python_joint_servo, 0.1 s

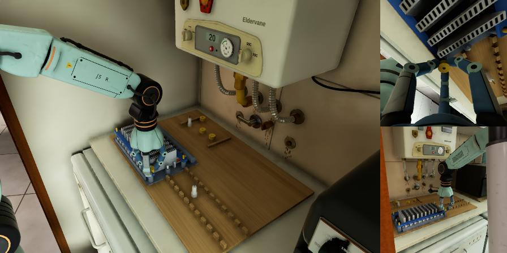R joints -4 -4 115 -1 57 69, 365 22 65, -1 0 -100, 43 -91 0, 19, tips 0 -17 146, 17 7 147, -14 11 146. Torso joints 105. Base. Camera 119 -526 580, 50 69 -53, 82 -58 1
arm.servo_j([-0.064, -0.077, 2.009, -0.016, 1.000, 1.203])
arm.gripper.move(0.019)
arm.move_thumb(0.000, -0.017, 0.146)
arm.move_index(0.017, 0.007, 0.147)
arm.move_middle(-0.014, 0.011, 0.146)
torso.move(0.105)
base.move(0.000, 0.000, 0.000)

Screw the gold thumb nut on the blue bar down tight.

arm.servo_j([-0.066, -0.077, 2.008, -0.015, 1.000, 1.348])
arm.gripper.move(0.004)
arm.move_thumb(0.001, -0.003, 0.139)
arm.move_index(-0.004, -0.001, 0.136)
arm.move_middle(-0.002, -0.003, 0.138)
